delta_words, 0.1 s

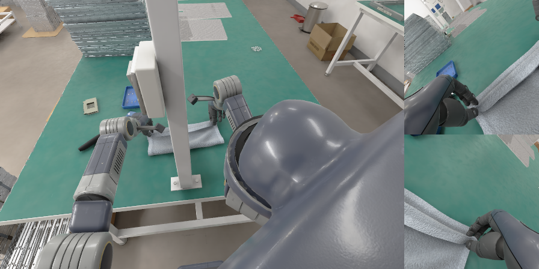R 49 578 549, 3 99 -16, -14 16 98, 4, tips 15 49 123, 21 67 125, 4 69 125, -13 63 122, -27 65 109. L -201 579 494, 4 99 16, 1 16 -99, 6, tips 14 -45 124, 21 -60 126, 4 -70 125, -12 -59 122, -28 -61 110. Camera 606, 0 76 65, 100 0 0

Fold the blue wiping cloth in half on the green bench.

R right 0 tipaway 0 close 4t501503499i500496499m500500500l499501501 L right 0 tipaway 0 close 6t501495498i499508498m500500500r500499500l500500500
